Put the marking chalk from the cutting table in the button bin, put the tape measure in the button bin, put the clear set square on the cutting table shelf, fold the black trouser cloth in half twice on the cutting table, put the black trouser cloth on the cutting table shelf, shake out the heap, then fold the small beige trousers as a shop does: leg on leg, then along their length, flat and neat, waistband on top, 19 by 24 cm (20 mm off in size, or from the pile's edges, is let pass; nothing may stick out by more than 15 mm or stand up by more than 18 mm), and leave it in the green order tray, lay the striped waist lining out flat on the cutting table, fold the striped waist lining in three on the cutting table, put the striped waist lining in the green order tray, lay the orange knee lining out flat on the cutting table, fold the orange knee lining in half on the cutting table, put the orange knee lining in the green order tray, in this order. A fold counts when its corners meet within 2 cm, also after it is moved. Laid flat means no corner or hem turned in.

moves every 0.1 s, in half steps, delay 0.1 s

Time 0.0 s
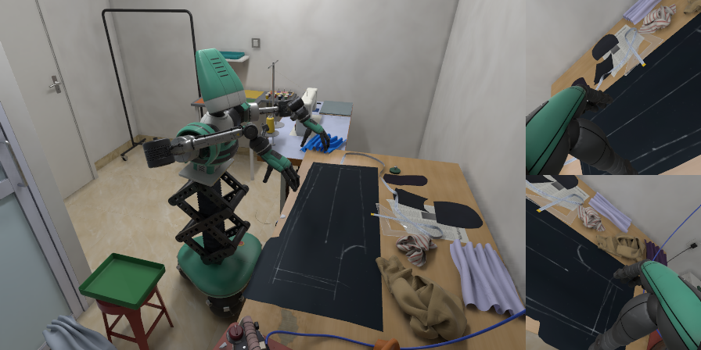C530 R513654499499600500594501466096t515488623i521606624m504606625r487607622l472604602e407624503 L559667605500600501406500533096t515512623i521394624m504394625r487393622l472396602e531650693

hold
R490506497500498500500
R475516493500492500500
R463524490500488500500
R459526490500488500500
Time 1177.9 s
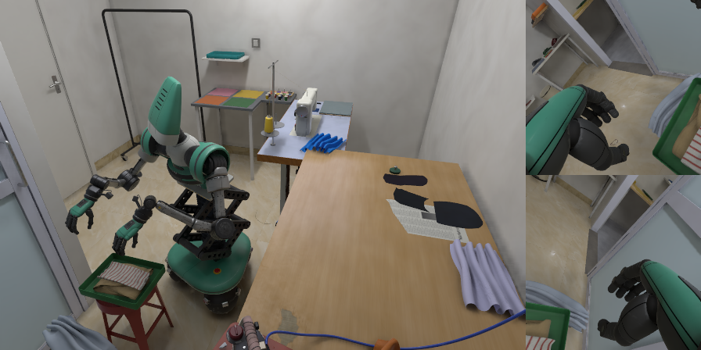C530 R294731532487598485440480422042t515518624i521575626m504575625r487576621l472577609e309731633 L354732503489599490573515566041t515481624i521425625m504425625r487424622l472422609e450732529

R489428491494528505500 L505430473494510505500
R493448493496520504500 L504450479496508504500
R498474496 L503474490498504502500
R500492500
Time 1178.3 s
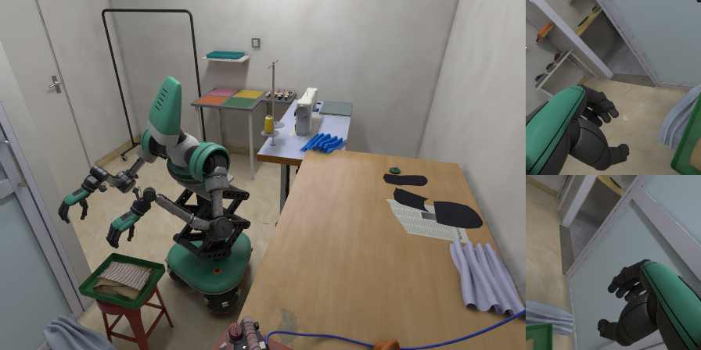C530 R291716530481597484426475437042t515518624i521575626m504575625r487576621l472577609e309726622 L355717497484598488578520560041t515481624i521425625m504425625r487424622l472422609e448727524

R500498502500500500500 L500498500
hold
R500498500 L500498500
R500486500e510492497 L500486502e504486502
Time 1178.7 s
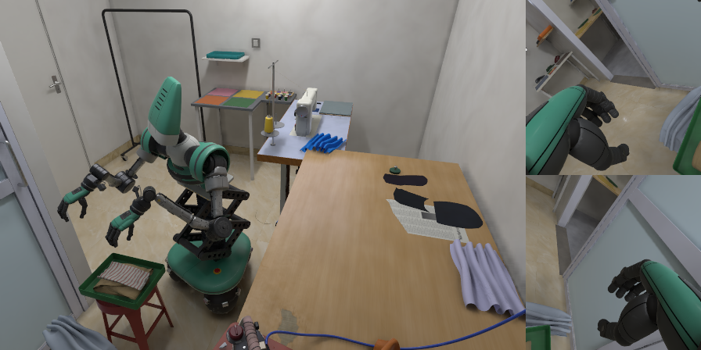C530 R291714530480597484426474438042t515518624i521575626m504575625r487576621l472577609e309726621 L355716496484598487578521559041t515481624i521425625m504425625r487424622l472422609e448727523

R500466502e526478495 L500468502498500502500e505466506
R502448502498500502500e536464496 L502450502e505450510
R502444504e538458496 L502444504e501446510
R500450502e532456499 L502448502e499448512
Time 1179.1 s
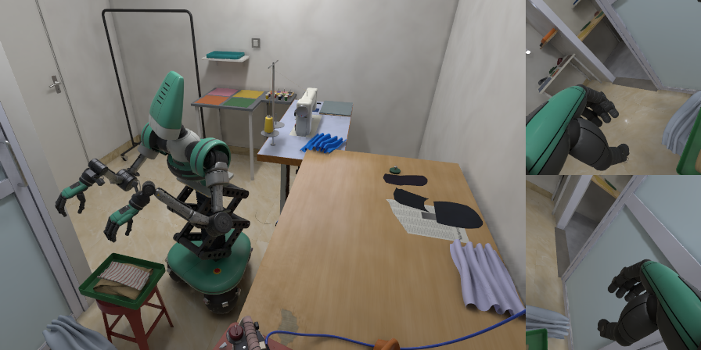C530 R292706530479596483426473438042t515518624i521575626m504575625r487576621l472577609e313721620 L355708496483598486577522559041t515481624i521425625m504425625r487424622l472422609e449721524

R498458500e528456501 L500458500e503450514
R500462498e526458503 L498464500e505452514
R500464500e528458503 L498464500e503454514
R500466500e530460503 L500464500e503454514
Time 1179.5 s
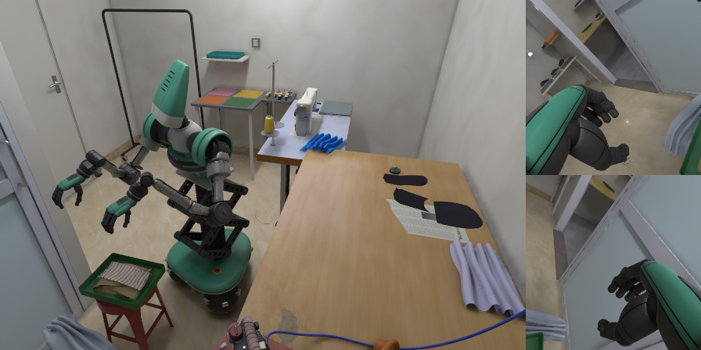C530 R292696530480596483426473438042t515518624i521575626m504575625r487576621l472577609e319712620 L355698496483598487578522559041t515481624i521425625m504425625r487424622l472422609e449709526

R498476500e533464505 L500474500500500498500e506458517
R500492500502500498500e530478503 L500490498502500498500e506472515
R500502500e520494500 L500502498
hold
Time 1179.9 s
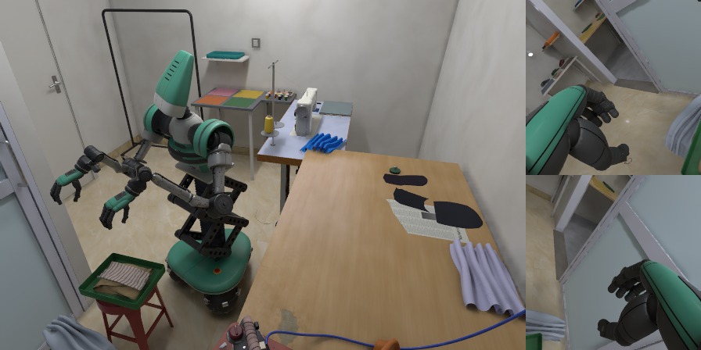C530 R292692531481597484426475438042t515518624i521575626m504575625r487576621l472577609e326705620 L355694496484598488578520559041t515481624i521425625m504425625r487424622l472422609e450701530

hold
hold
hold
R502496500e481492508
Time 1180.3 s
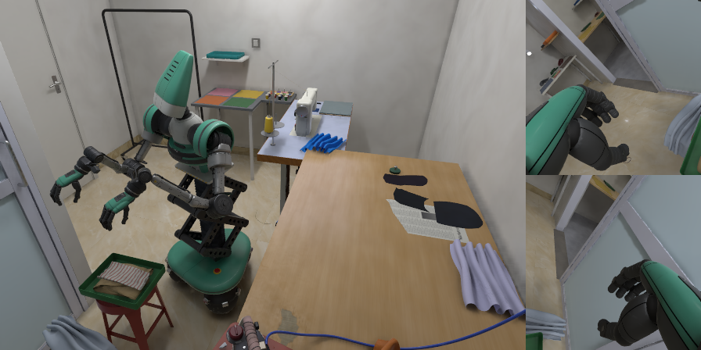C530 R291693530481597484426475438042t515518624i521575626m504575625r487576621l472577609e327705620 L355695496484598488578520559041t515481624i521425625m504425625r487424622l472422609e450701530

Re454478519
Re436468527
R500498500500500500500e436462527
Re440458524
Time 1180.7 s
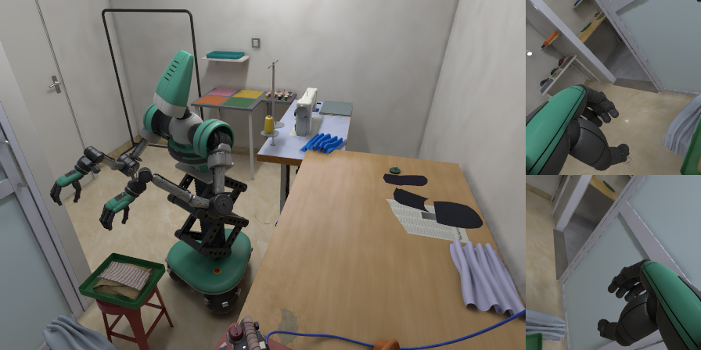C530 R291693530480597484426474438042t515518624i521575626m504575625r487576621l472577609e319701624 L355694496484598488578520559041t515481624i521425625m504425625r487424622l472422609e450701530

Re446456522
hold
Re486488505
hold
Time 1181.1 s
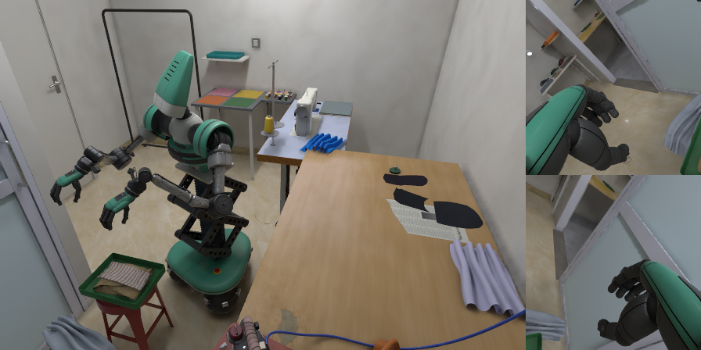C530 R291693530480597484426474438042t515518624i521575626m504575625r487576621l472577609e309694628 L355694496484598488578520559041t515481624i521425625m504425625r487424622l472422609e450701530

hold
B500501501
B500502506
B500506515
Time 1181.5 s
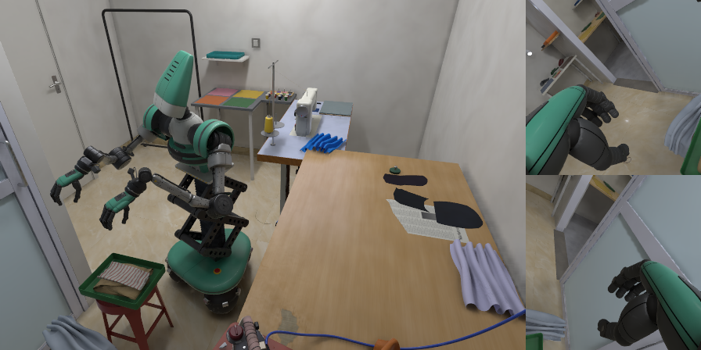C530 R291693530480597484426474438042t515518624i521575626m504575625r487576621l472577609e308693628 L355694496484598488578520559041t515481624i521425625m504425625r487424622l472422609e450701530

B500510526
B500514536
B500517546
B500521554
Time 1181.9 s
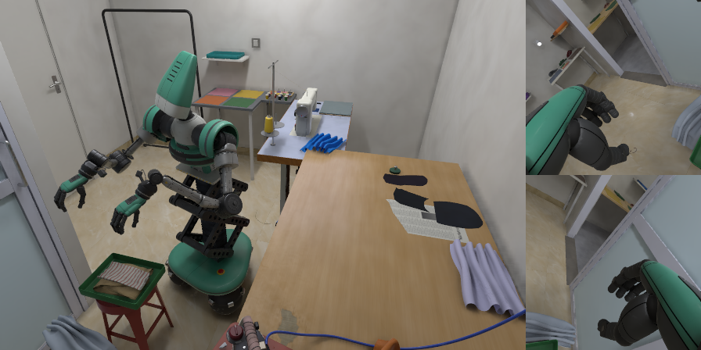C530 R304693517482597482431475432042t515518624i521575626m504575625r487576621l472577609e311693618 L370694489485598486572520566041t515481624i521425625m504425625r487424622l472422609e460701530

B500523562
B499525568
B499527574
B499530578
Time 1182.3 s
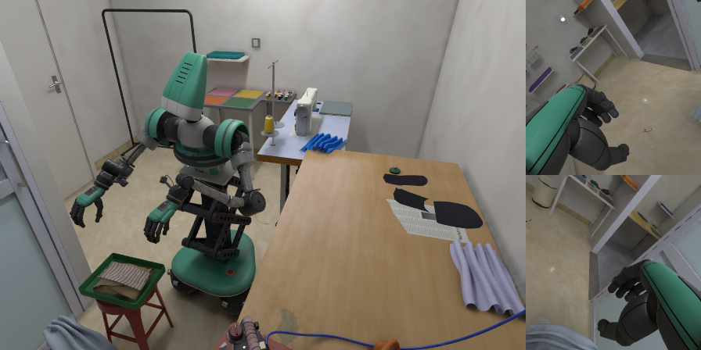C530 R335693492486597479445475420042t515518624i521575626m504575625r487576621l472577609e323693594 L406694477488598484559520578041t515481624i521425625m504425625r487424622l472422609e485701534

B499531580
B498531581
B498530581
B499529580
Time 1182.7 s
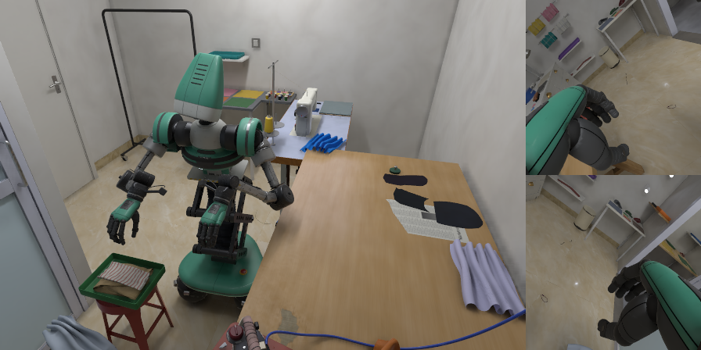C530 R382693470491597477466475409042t515518624i521575626m504575625r487576621l472577609e344693567 L454695472492598481538520590041t515481624i521425625m504425625r487424622l472422609e516701546

B499528577
B499527572
B499525566
B500522559
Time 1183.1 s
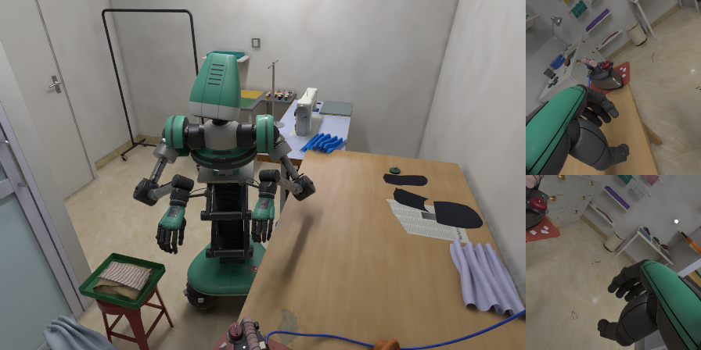C530 R428693460496597475487475404042t515518624i521575626m504575625r487576621l472577609e371693545 L497694477496598480517520596041t515481624i521425625m504425625r487424622l472422609e542701564

B500519551
B500516543
B500513533
B500509523
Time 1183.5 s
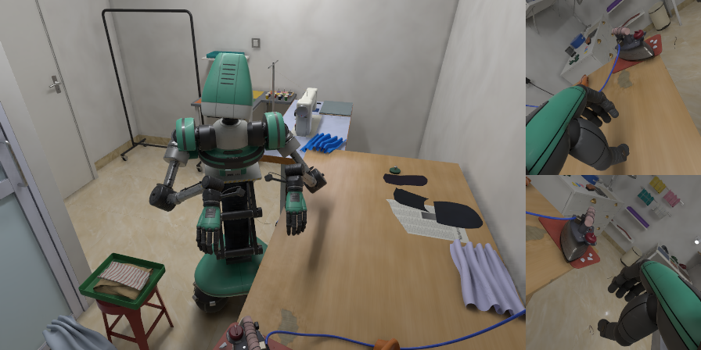C530 R458693459500597475501475403042t515518624i521575626m504575625r487576621l472577609e391693534 L525694486499598480503520598041t515481624i521425625m504425625r487424622l472422609e558701580

B500505512
B501500506
B503497509
B507494518
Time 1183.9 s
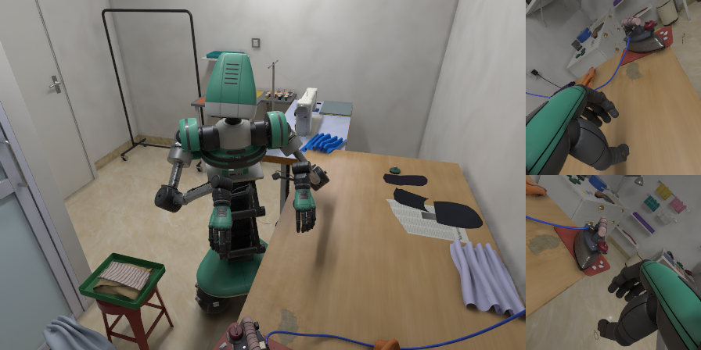C530 R466693459501597474504474403042t515518624i521575626m504575625r487576621l472577609e397693532 L531694489500598479500521598041t515481624i521425625m504425625r487424622l472422609e562701585

B510492529
B514489539
B517486548
B520484555
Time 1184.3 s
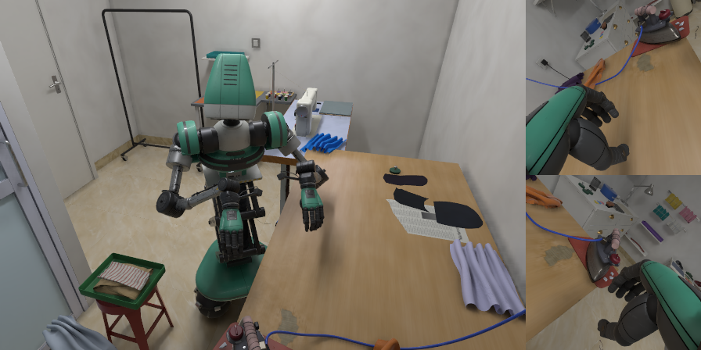C530 R478693455503597475513474404042t515518624i521575626m504575625r487576621l472577609e402693522 L540694491502598480490521597041t515481624i521425625m504425625r487424622l472422609e562701589

B522483563
B524481569
B526479574
L500500500 B528479578
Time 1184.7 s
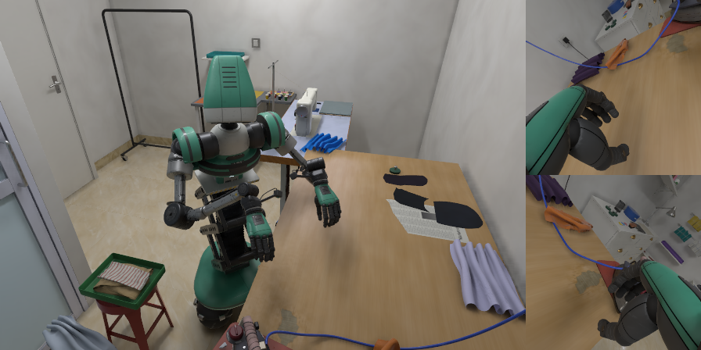C530 R499693450507597476529474408042t515518624i521575626m504575625r487576621l472577609e415693503 L555694496505598480475520595041t515481624i521425625m504425625r487424622l472422609e560701597

B529478581
B529478582
B529478582
B529478581
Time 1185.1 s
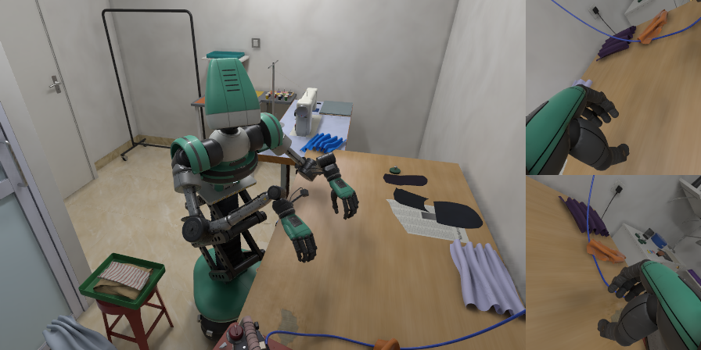C530 R536693451514597479552475419042t515518624i521575626m504575625r487576621l472577609e438693482 L577694510510598482450520584041t515481624i521425625m504425625r487424622l472422609e556701607

B528478579
B526480575
B524481569
B522482563
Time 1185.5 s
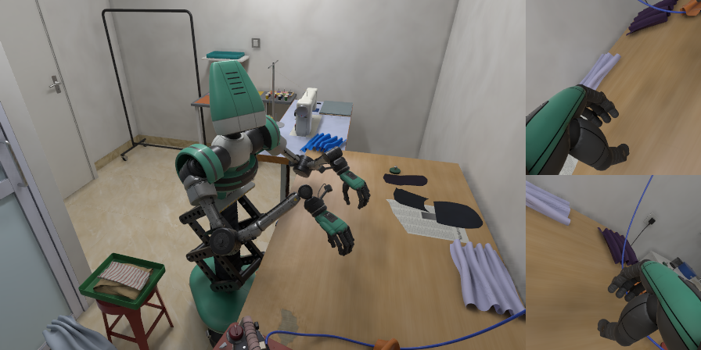C530 R566693459518597482570475433042t515518624i521575626m504575625r487576621l472577609e464693466 L593694526514598485432520571041t515481624i521425625m504425625r487424622l472422609e550701616

B520484556
B517487548
B514489539
B510491530
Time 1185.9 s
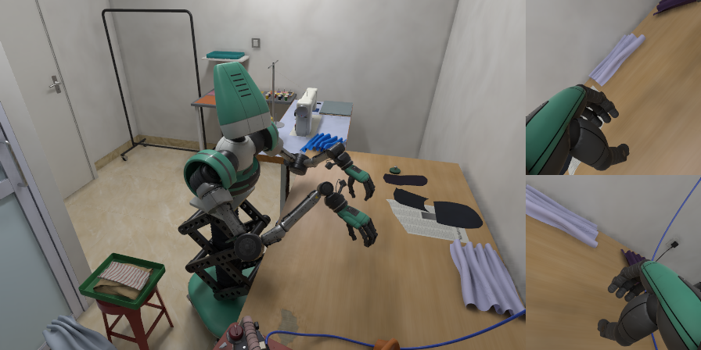C530 R586693468521597485579475445042t515518624i521575626m504575625r487576621l472577609e485693459 L602694539516598488422520559041t515481624i521425625m504425625r487424622l472422609e544701621

B507494520
B503497510
hold
hold
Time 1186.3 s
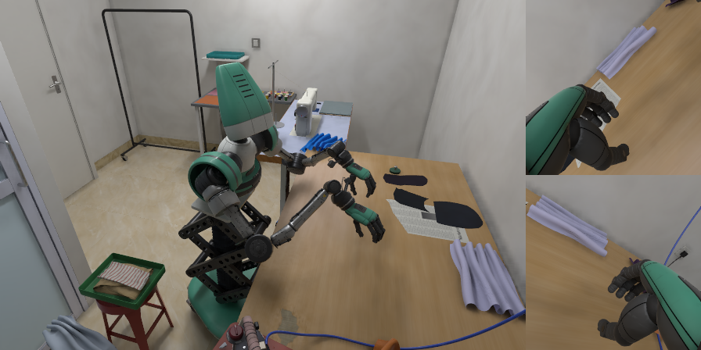C530 R592693472521597486582475449042t515518624i521575626m504575625r487576621l472577609e493693457 L604694543517598489419520555041t515481624i521425625m504425625r487424622l472422609e542701623

hold
hold
R494500483500504500500
R484500465500508500500
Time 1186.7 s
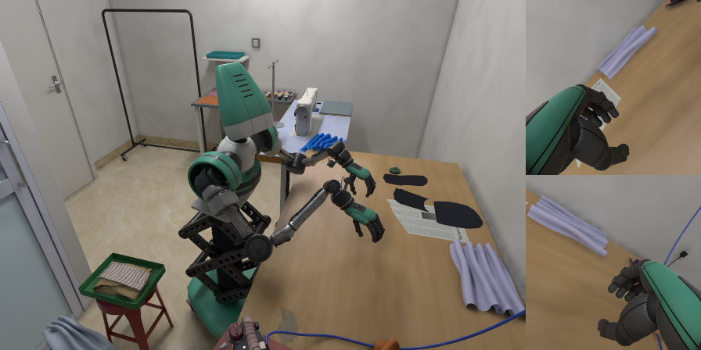C530 R591693472521597486582475449042t515518624i521575626m504575625r487576621l472577609e493693458 L604694543517598488419520555041t515481624i521425625m504425625r487424622l472422609e542701623

R476502446500510498500
R471502433498514498500
R468502425498516498500
R468502423500516498500
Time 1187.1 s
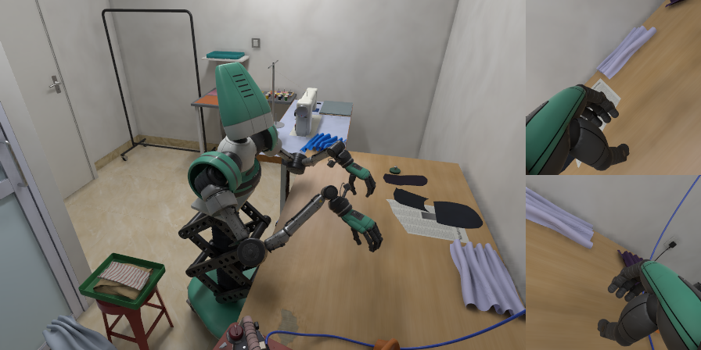C530 R586693460521596483577473442042t515518624i521575626m504575625r487576621l472577609e488694454 L604694543517598488419520555041t515481624i521425625m504425625r487424622l472422609e542701623

R468502423500516498500
R466502425498516498500e463492472
R466502425498516500500e463490472
R468502427498516500500
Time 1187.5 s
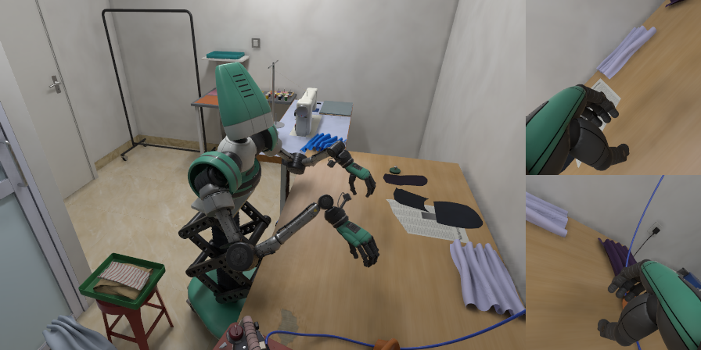C530 R579694444520596480569472433042t515518624i521575626m504575625r487576621l472577609e479694448 L604694543517598488419520555041t515481624i521425625m504425625r487424622l472422609e542701623

R476502440498514498500
R483500456498510498500
R492500477
R495500492
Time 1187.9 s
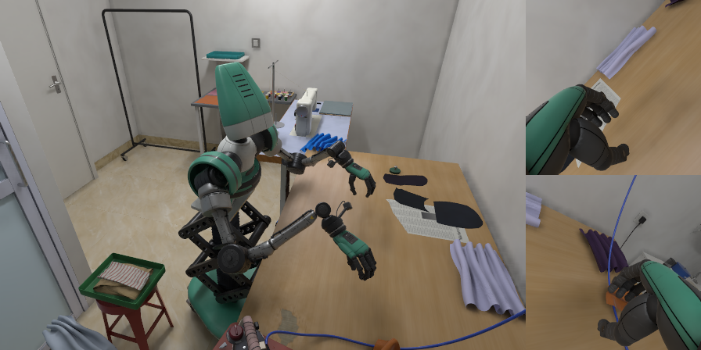C530 R574694432519596478563471428042t515518624i521575626m504575625r487576621l472577609e473693444 L604694543517598488419520555041t515481624i521425625m504425625r487424622l472422609e542701623

hold
hold
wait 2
R497500488
R491502473500502500500
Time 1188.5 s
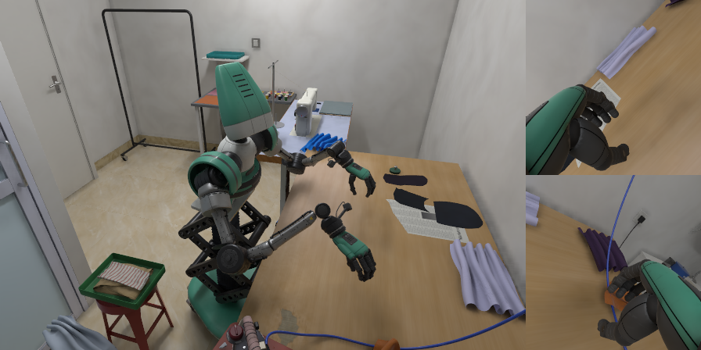C530 R574694432519596478563471428042t515518624i521575626m504575625r487576621l472577609e473693444 L604694543517598488419520555041t515481624i521425625m504425625r487424622l472422609e542701623

R485504455
R480504444500502500500
R477506438500502498500
R479506438498504498500
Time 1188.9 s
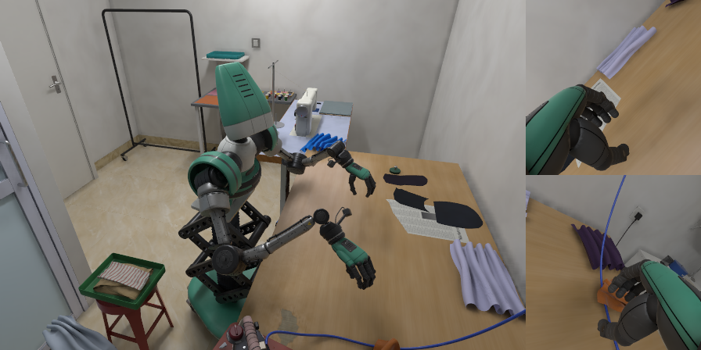C530 R571695423519596478562471427042t515518624i521575626m504575625r487576621l472577609e469692442 L604694543517598488419520555041t515481624i521425625m504425625r487424622l472422609e542701623

R479506438e470486483
R479506438500502500500
R479506438500504500500
R480506442
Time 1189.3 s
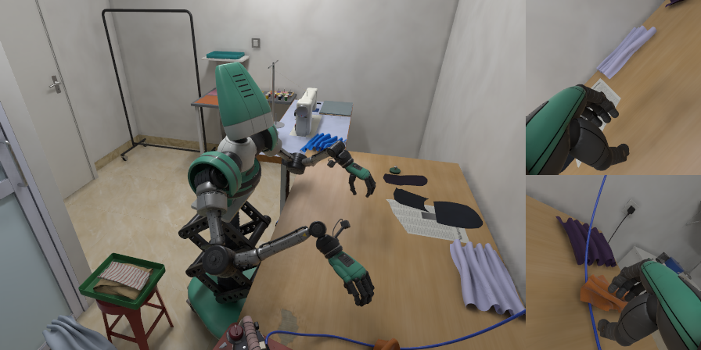C530 R566697410519595477560470426042t515518624i521575626m504575625r487576621l472577609e462690439 L604694543517598488419520555041t515481624i521425625m504425625r487424622l472422609e542701623

R483504452498502498500
R488502465
R494502483
hold
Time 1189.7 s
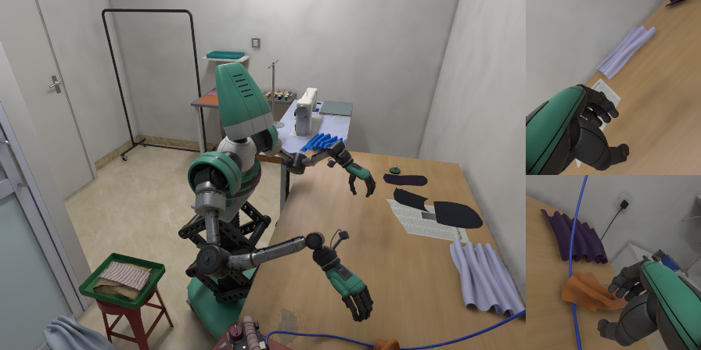C530 R563698399519595476559469425042t515518624i521575626m504575625r487576621l472577609e458688437 L604694543517598488419520555041t515481624i521425625m504425625r487424622l472422609e542701623

hold
hold
hold
R510506503500508500500t500503500i500497500m500497500r500498500l501496500
R523514504498514498500t500505500i500495500m500495500r500496500l501495500
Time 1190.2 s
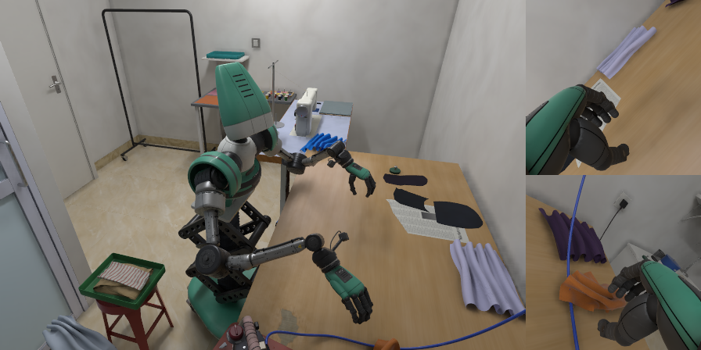C530 R562698398519595476559469425042t515518624i521575626m504575625r487576621l472577609e458688437 L604694543517598488419520555041t515481624i521425625m504425625r487424622l472422609e542701623

R535526506498522498500i500495500r500496500
R545532507496528498500t500501500i500499500m500501500r500496500
R549536509496530498500t501508499i500495499m500498500
R549536509496530496500t500500501i500499500
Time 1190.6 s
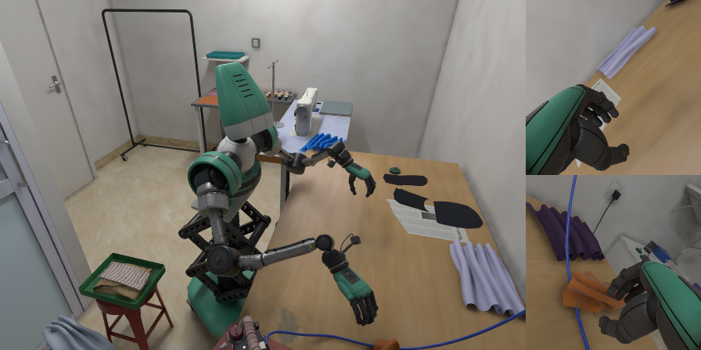C530 R569703399516594471547467418033t515523624i521570626m504571625r487572621l473573609e468692441 L604694543517598489419520555041t515481624i521425625m504425625r487424622l472422609e542701623

R549538505494530497500t500504500i500497500m500498500
R546540499494530499500t501511498i500494499m500496499
R544540497494530499500t500499500i500501500m500500501
R542538496494528499500m500501500
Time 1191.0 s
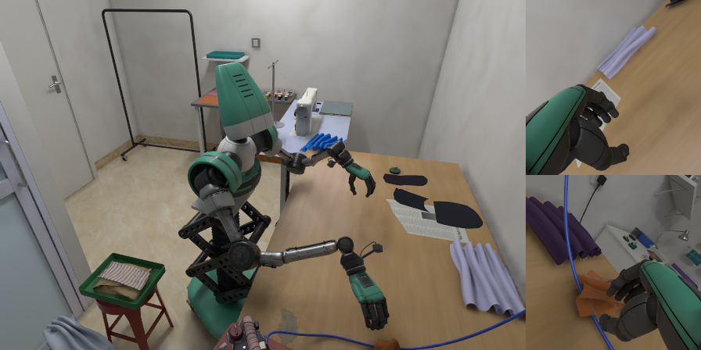C530 R579711400510593465527463411025t515528624i521567625m504569625r487570621l473573609e483693450 L604694543517598489419520555041t515481624i521425625m504425625r487424622l472422609e542701623

R534532496494524499500m500502500
R524522497496516498500
R512512499498508498500
R504504500
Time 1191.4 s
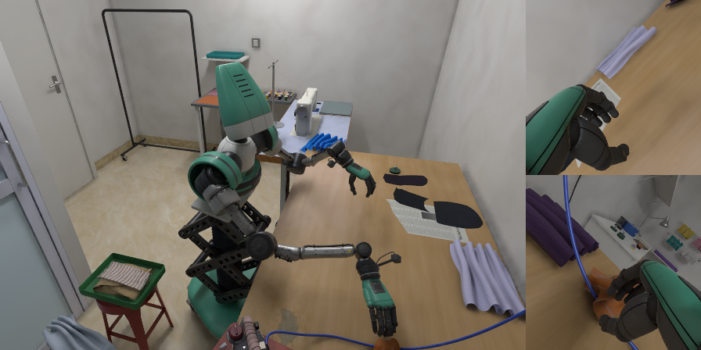C530 R586718399505591460511459409030t515525624i521569625m504570625r487570621l473573609e497689457 L604694543517598489419520555041t515481624i521425625m504425625r487424622l472422609e542701623

hold
hold
R496504498t500502500i500498500m500498500r500498500l500497500
R493510495t500504499m500499500
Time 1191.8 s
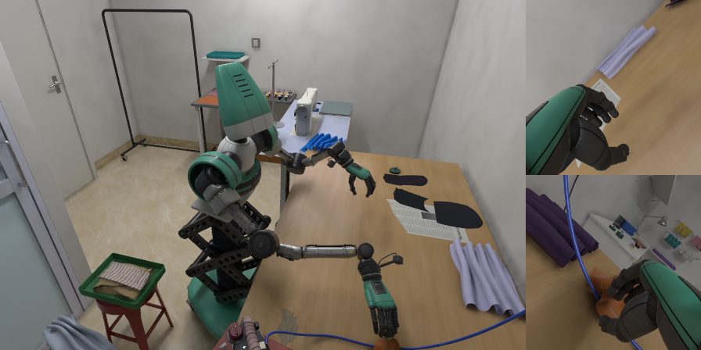C530 R587718398505591459510459409030t515524624i521569625m504570625r487570621l473573609e498689458 L604694543517598488419520555041t515481624i521425625m504425625r487424622l472422609e542701623

R491518493t501511498i500495499m500498500
R491522491t500502500i500499500m500501500
R495524488t500506499i500497499m500498500
R501522488t499495501i500502500m500499500
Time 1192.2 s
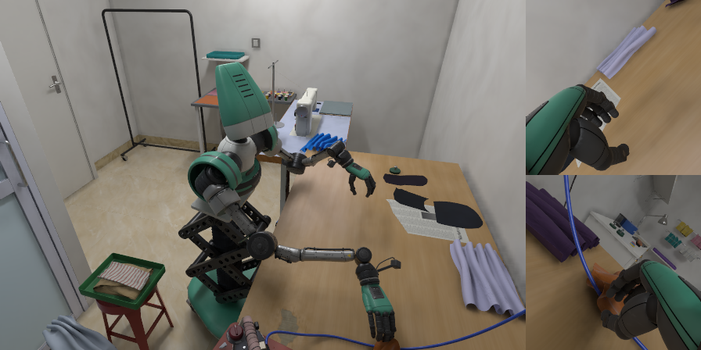C530 R585722397505591459510459409022t516531623i521566625m504569625r487568621l473570609e496690458 L604694543517598488419520555041t515481624i521425625m504425625r487424622l472422609e542701623

R505516489
R505512493i500502501
R504506498
hold
